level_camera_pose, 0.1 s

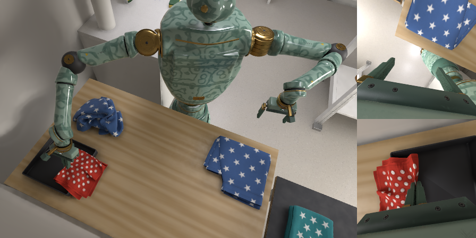R -464 1023 333, -15 92 -36, -94 -2 34, 2. L 472 863 521, 0 100 1, -98 0 20, 108. Base. Camera 1090, 4 86 50, 100 -5 0
R384756333485592464406498534002 L618716380500600501402500520108 B500500500

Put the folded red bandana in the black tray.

R379757335484592463407498536002
